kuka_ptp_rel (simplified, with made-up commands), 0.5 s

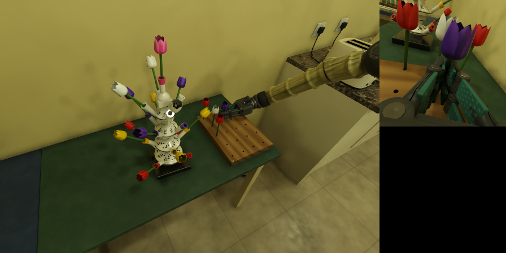R joints 94 32 21 62 58 -67 40, 906 -289 60, 31 92 -23, 95 -32 -2, 6. Torso joints 732. Base. Camera 438 276 706, 55 -42 -72, -58 -82 3

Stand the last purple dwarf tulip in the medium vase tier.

PTP_REL {A1 1.71, A2 0.46, A3 -0.39, A4 1.47, A5 -0.44, A6 0.51, A7 0.21}
GRIP(0.0)
